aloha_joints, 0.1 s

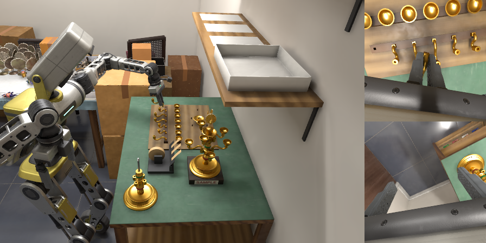R joints 155 73 -114 118 -54 115 -131, 280 -319 348, 0 0 -100, 0 100 0, 110. L joints 110 97 -107 110 -94 77 7, 377 468 136, 28 -3 -96, -10 -99 0, 9. Torso joints 428. Base. Camera 735 -818 966, -14 80 -58, 98 21 5
[1.918, 1.700, -1.870, 1.922, -1.633, 1.341, 0.126, 0.08, 2.710, 1.277, -1.987, 2.061, -0.949, 2.014, -2.283, 1.00, 0.428, 0.000, 0.000, 0.000]

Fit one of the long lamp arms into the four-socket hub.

[1.906, 1.640, -1.840, 1.994, -1.590, 1.350, 0.090, 0.00, 2.710, 1.278, -1.987, 2.061, -0.949, 2.014, -2.283, 1.00, 0.428, 0.000, 0.000, 0.000]
